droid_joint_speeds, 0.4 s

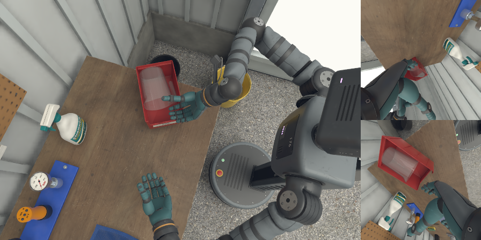R joints 94 29 -76 117 -119 84 63, 498 3 251, 90 39 -17, -15 -9 -98, 96, tips 15 -20 119, 21 107 124, 4 106 125, -13 106 121, -28 104 103. L joints 31 41 18 102 89 -93 150, 495 251 271, 63 -75 20, -9 19 98, 96, tips 16 29 114, 21 -122 115, 4 -123 115, -12 -123 111, -29 -118 92. Torso joints 767. Camera 383 260 1021, 8 -27 -96, -95 -30 1

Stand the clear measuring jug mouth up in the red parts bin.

[-0.08, -0.31, -0.21, -0.23, -0.37, 0.32, 0.66, 0.15, 0.000, 0.035, 0.014, 0.000, -0.036, 0.000, 0.000, -0.038, 0.001, 0.000, -0.034, 0.000, 0.003, -0.005, 0.005, -0.03, 0.23, 0.27, -0.33, 0.22, -0.22, -0.27, 0.00, 0.004, 0.004, -0.003, 0.000, -0.003, -0.002, 0.000, -0.001, -0.003, 0.000, -0.007, -0.005, -0.001, -0.004, -0.002, 0.000]
